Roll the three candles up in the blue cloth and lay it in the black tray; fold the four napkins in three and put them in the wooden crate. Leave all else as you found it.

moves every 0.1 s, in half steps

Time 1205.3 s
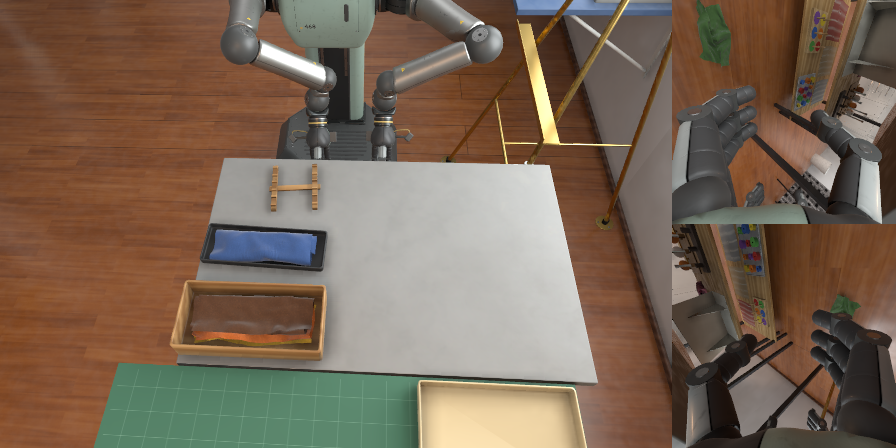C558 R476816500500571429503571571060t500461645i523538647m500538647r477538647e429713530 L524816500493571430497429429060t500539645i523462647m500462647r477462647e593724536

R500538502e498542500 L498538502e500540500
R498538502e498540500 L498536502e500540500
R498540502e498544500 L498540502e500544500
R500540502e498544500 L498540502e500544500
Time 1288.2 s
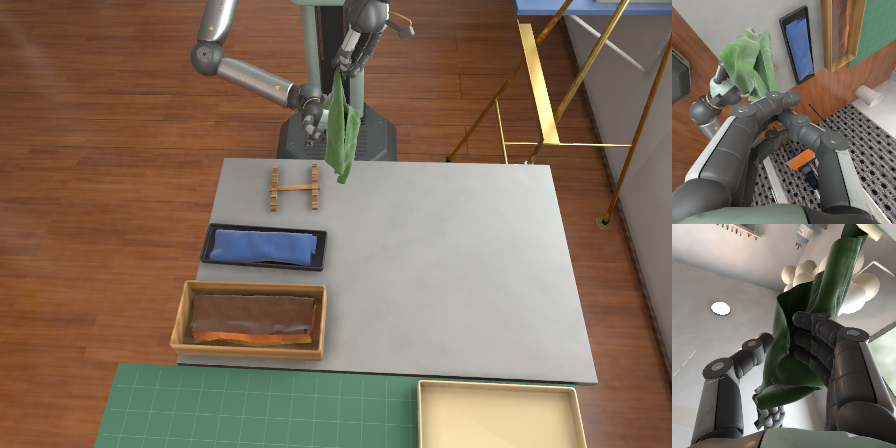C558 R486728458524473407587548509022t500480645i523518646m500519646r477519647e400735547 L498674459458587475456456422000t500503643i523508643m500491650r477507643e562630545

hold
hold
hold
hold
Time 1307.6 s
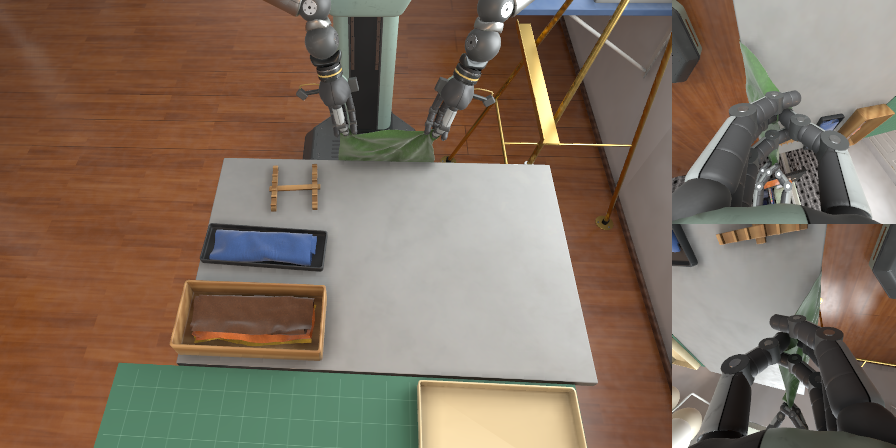C558 R498736471521593470506529595000t500498644i523495643m500512650r477492643e420650530 L554735467464590475494471404000t500503643i523508643m500491650r477507643e635660536

R497520460 L495520458496500500500
R497520460496500500500 L497520458494500500500
R495518460494500500500 L497520458e479504477
R495518460 L497520458496500500500
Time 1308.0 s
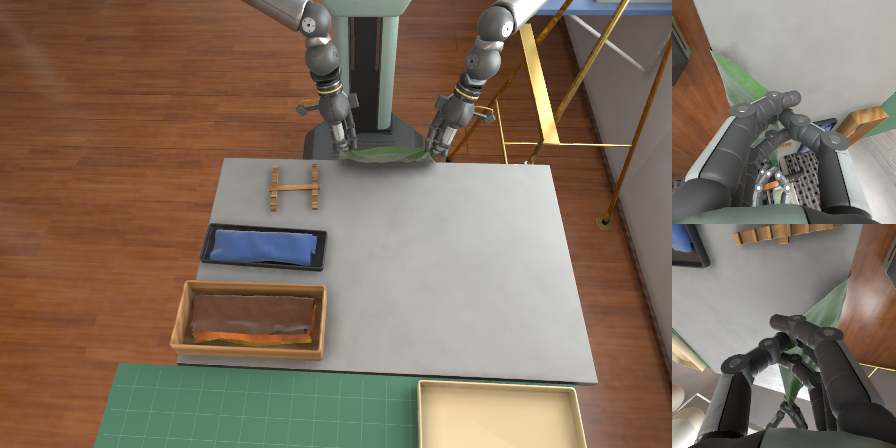C558 R497741462520592467506532594000t500498644i523495643m500512650r477492643e423654527 L553740457464589473494468405000t500503643i523508643m500491650r477507643e631662532

R495518460496500498500 L495516458494500500500
R495516458496500498500 L497518458
R497514458494500500500 L497516458496500498500
R497512458494500500500 L497514456494500498500
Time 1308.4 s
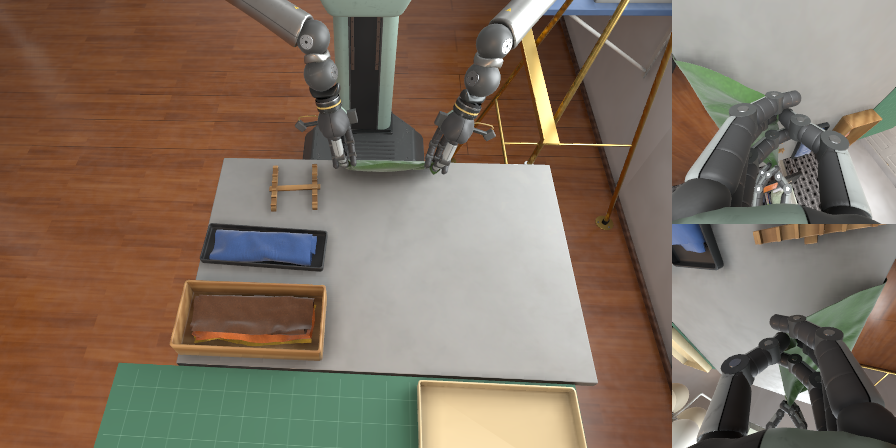C558 R496745452520591464506535593000t500498644i523495643m500512650r477492643e426658524 L553744447464588470494466406000t500503643i523508643m500491650r477507643e626663527

R497510458494500500500 L495512456494500500500
R497510456 L495510456494500500500
R495508456494500500500 L495508454494500500500
R495508458494500500500e523512489 L497508456494498500500
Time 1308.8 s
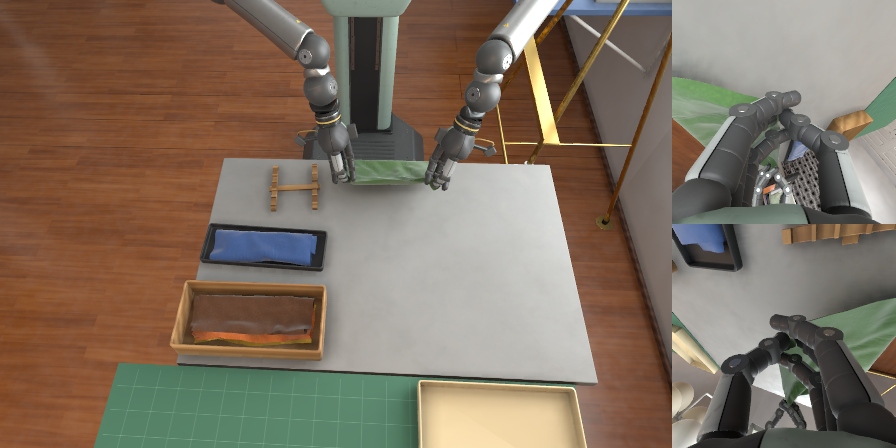C558 R496747442520590461506538592000t500498644i523495643m500512650r477492643e430661521 L552747437464587467494462408000t500503643i523508643m500491650r477507643e621666522

R497508460e525508490 L497508460
R498504464496500500500e523512489 L498506464496500500500
R496504474496500500500 L498504472496500500500
R497502482496500500500 L497504482496500500500
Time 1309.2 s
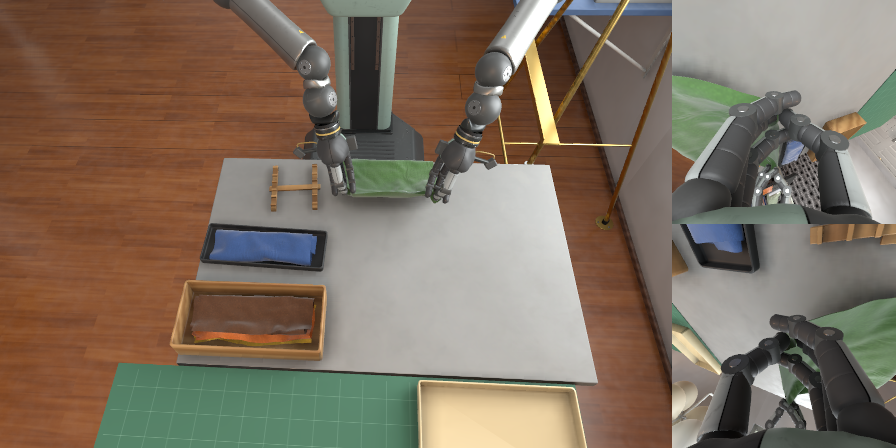C558 R495749434520589460506540591000t500498644i523495643m500512650r477492643e434663519 L551749429464586465494460409000t500503643i523508643m500491650r477507643e617668519

R498500492 L498500492
hold
hold
hold
hold
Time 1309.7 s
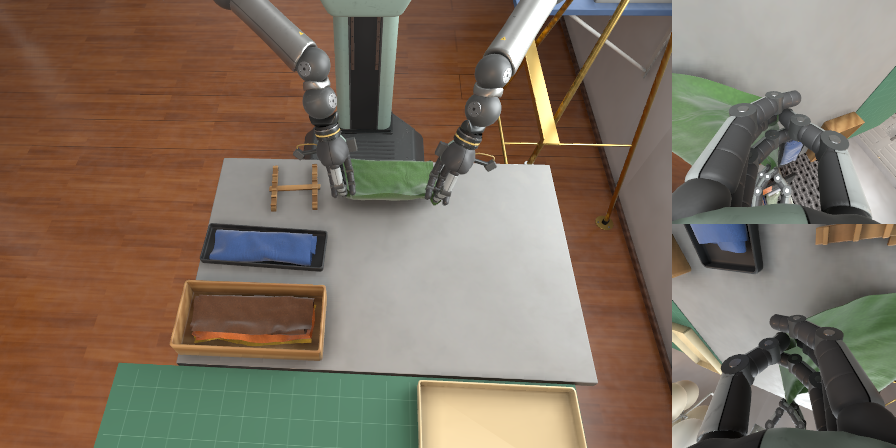C558 R495749434520589459506541591000t500498644i523495643m500512650r477492643e434663519 L551749429463586464494459409000t500503643i523508643m500491650r477507643e616668519

hold
hold
L500498504
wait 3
R498502504 L498500504498500498500
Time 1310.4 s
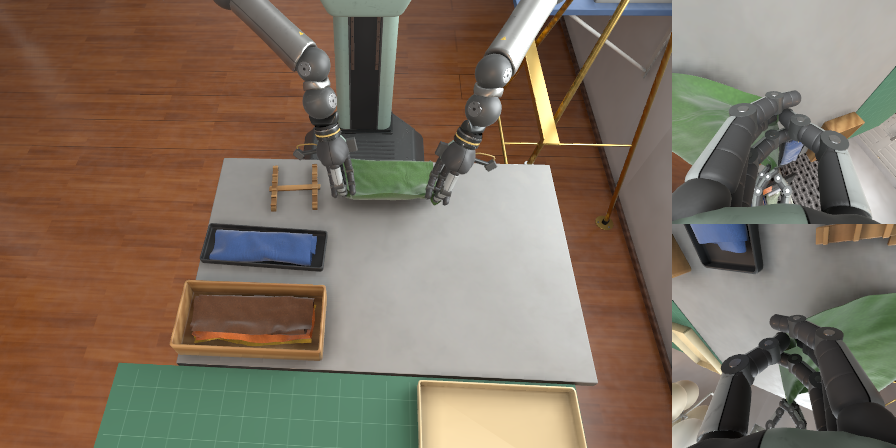C558 R495749434520589459506541591000t500498644i523495643m500512650r477492643e434663519 L552749429464586464494459409000t500503643i523508643m500491650r477507643e616668519

R498506506496500500500 L498504506
R499512508494502500500 L500510506496498498500
R501514508494502500500 L501514508492498497500
R501516510492502502500 L499516512492498497500
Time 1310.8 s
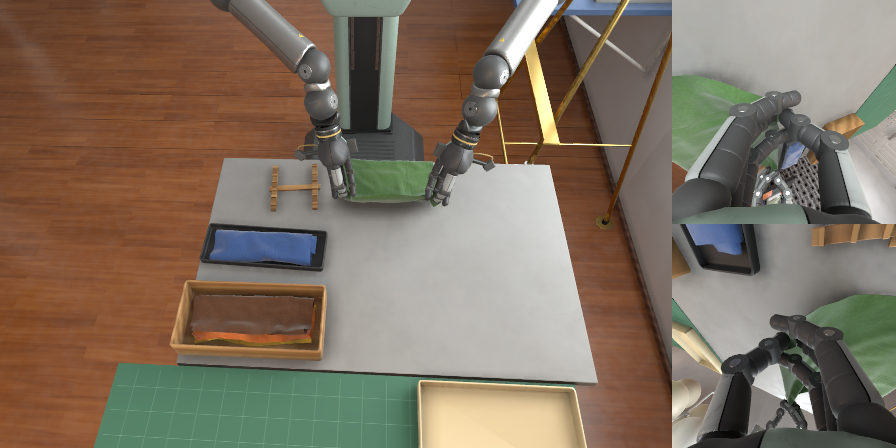C558 R495752435519587455506545589000t500498644i523495643m500512650r477492643e433664519 L552752430466585460494455411000t500503643i523508643m500491650r477507643e618669519

R499516512492500502500 L499516514492500497500
R499514516492500502500 L501514518492500497500
R499512520 L502512524494498498500e510500507
R501510522494500500500 L500508526494498498500e510498507
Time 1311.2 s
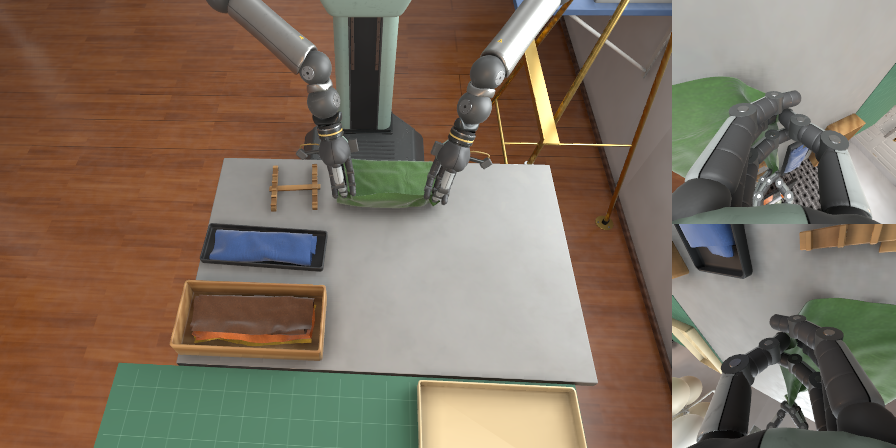C558 R496755438517585451506549587000t500498643i523495643m500512650r477492643e431665520 L552755434468583455494451413000t500503643i523508643m500491650r477507643e621670521

R499508520494500500500 L502508526494498496500
R499510520494502502500 L502510528494498496500
R499512520494502502500 L500510528494498498500
R501510520494500500500 L500510526494498498500
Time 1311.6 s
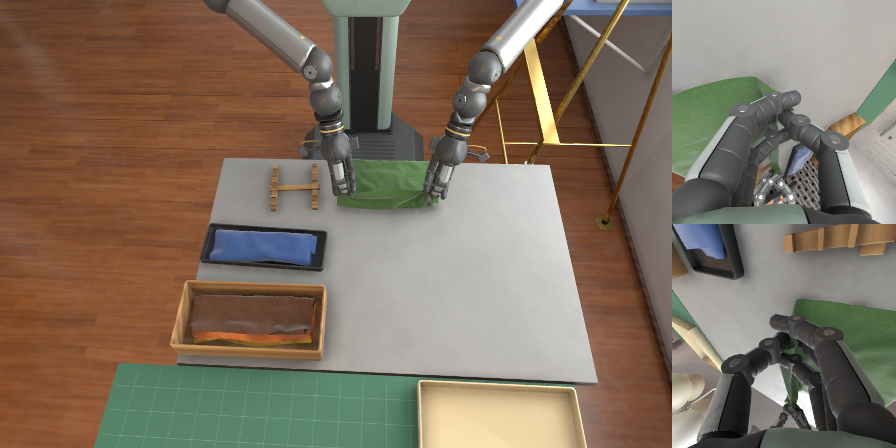C558 R496758442516583447506553585000t500498643i523495643m500512650r477492643e429666520 L552757439470582451495447415000t500503643i523508643m500490650r477507643e625671523

R501510520494500500500 L502510526494498496500
R499510520494500500500 L500510528494498496500
R499508520494500500500 L500508528494498496500
R499508520492502502500 L500510526494498496500
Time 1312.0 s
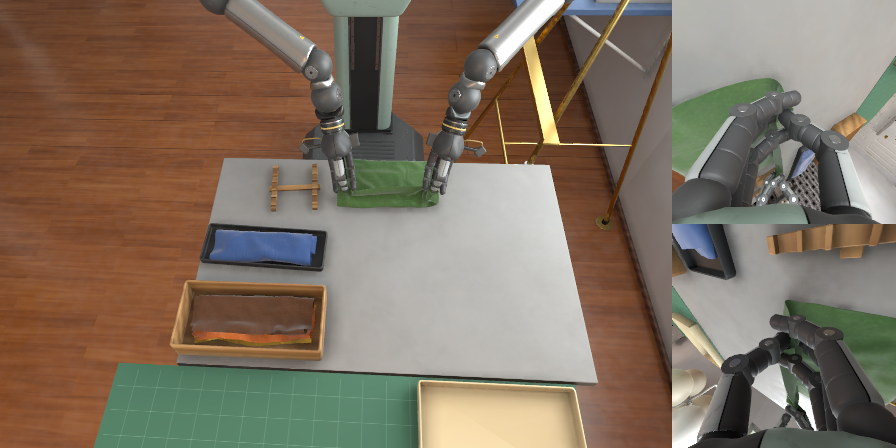C558 R496760446515581443506557582000t500498643i523495643m500512650r477492643e427667520 L553760445473580446495443418000t500503643i523508643m500490650r477507643e628672525

R501508520492502502500 L500510526492498499500
R501508520492500501500 L502510528492498499500
R501508520492500501500e502500500 L502508526492498497500
R499508520494500502500e506500498 L500508524494498496500
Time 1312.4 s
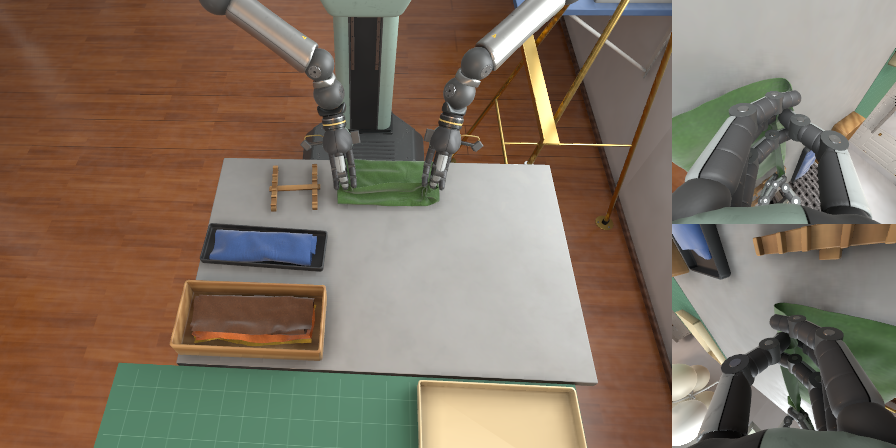C558 R496762450514577438505562579000t500498643i523495643m500512650r477492643e426667520 L553762450475577441495438421000t500503643i523508643m500490650r477507643e630674527

R501506518494502502500 L500508524494498498500
R501506516494502500500 L499506522494498498500
R499506516496500502500 L499506520496498496500
R499504514496500502500 L499504518496498496500
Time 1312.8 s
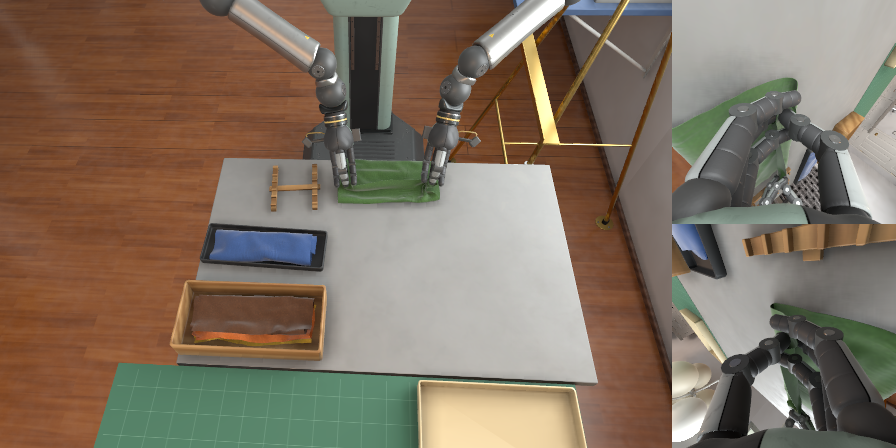C558 R497763453513575435505564576000t500498643i523495643m500512650r477492643e427668520 L553764454477575438495436424000t500503643i523508643m500490650r477507643e631675528

R499502512 L499504516
R499502510498502500500 L499502512498500498500
R499500508 L499500510
L498500506
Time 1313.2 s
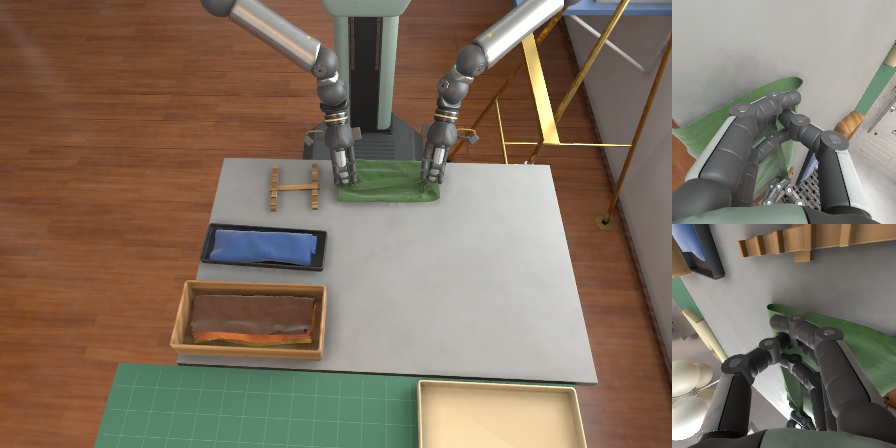C558 R497764454512575434505565575000t500498643i523495643m500512650r477492643e427668520 L553764456478575437494435424000t500503643i523508643m500490650r477507643e632675528

hold
hold
R500500502 L500498504498498500500
R500500504 L500498506
R499498508498500500500 L503498510
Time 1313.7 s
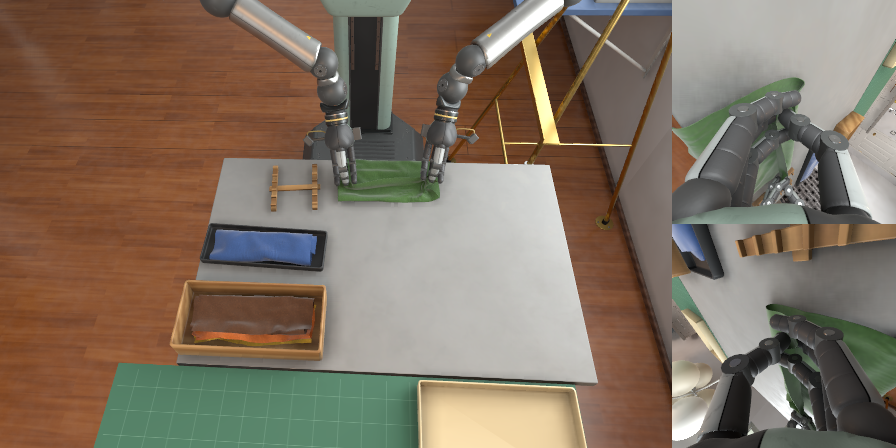C558 R497764454512575434505565575000t500498643i523495643m500512650r477492643e427668520 L553765456479574436495434425000t500503643i523508643m500490650r477507643e632676528

R499498510 L503498512
R499498510 L503500514
R499500510498500502500 L503500514498500498500
R499500510 L503500514e504510502
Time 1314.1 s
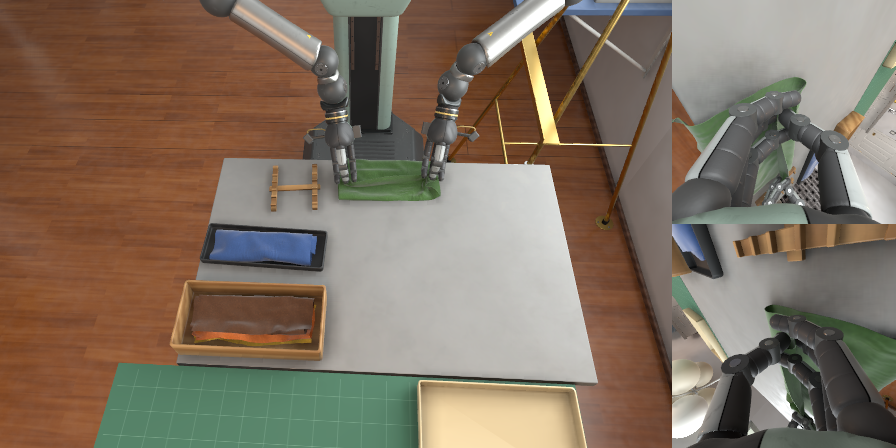C558 R497764456511574433505566575000t500498643i523495643m500512650r477492643e427668520 L554765459479574436495434425000t500503643i523508643m500490650r477507643e633676529

R499500510 L503500514e508516505
R499498510 L503500514500498500500e506514504
R499498508 L503498512
R498498506498500500500 L501498508
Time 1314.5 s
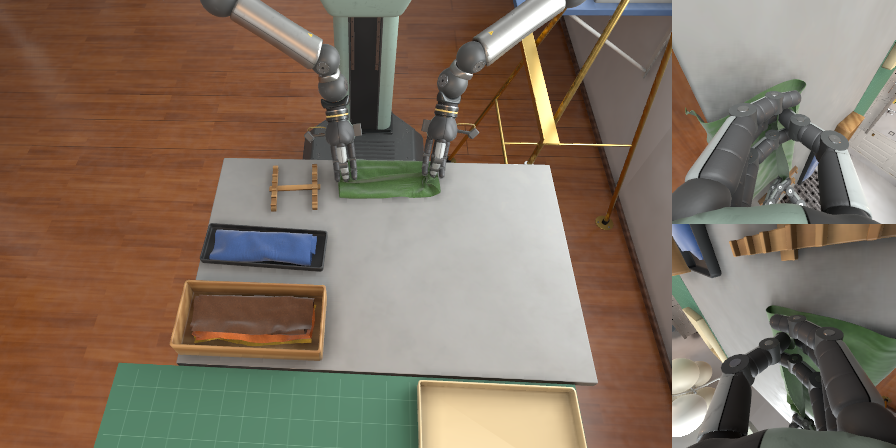C558 R497764458511574433505567574000t500498643i523495643m500512650r477493643e427668520 L555765461480574435496434425000t500503643i523508643m500490650r477507643e635678531

R498500506 L501498508498500498500
hold
hold
hold
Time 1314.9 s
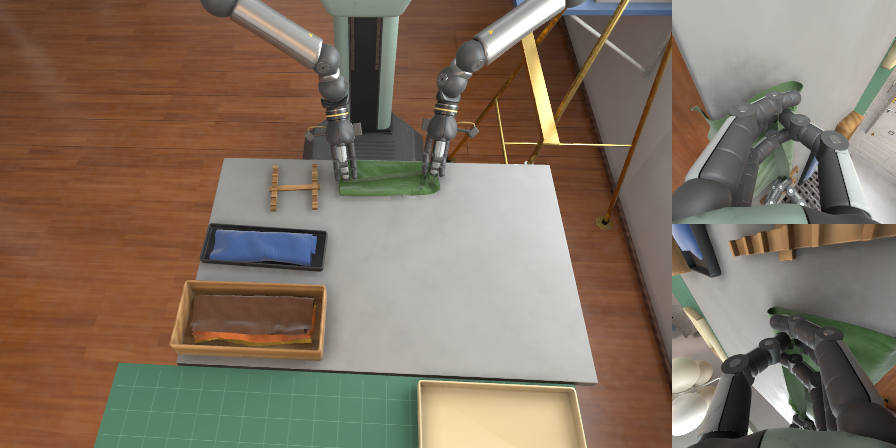C558 R497765458511573433504567574000t500498643i523495643m500512650r477493643e427668520 L555765462480573435495433426000t500503643i523508643m500490650r477507643e635678531

hold
hold
hold
L500498502
